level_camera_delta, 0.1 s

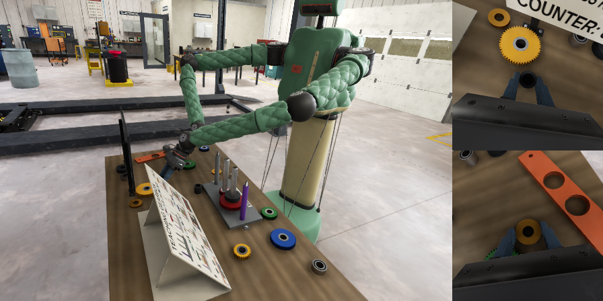R -239 622 1153, -60 78 -17, -28 0 96, 51. L -253 608 941, -52 79 -32, -52 0 85, 32. Base. Camera 1395, 3 43 90, 100 -6 0

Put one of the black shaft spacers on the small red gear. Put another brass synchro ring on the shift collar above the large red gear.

R500500500500500500488 L502481499500500500489 B500500500
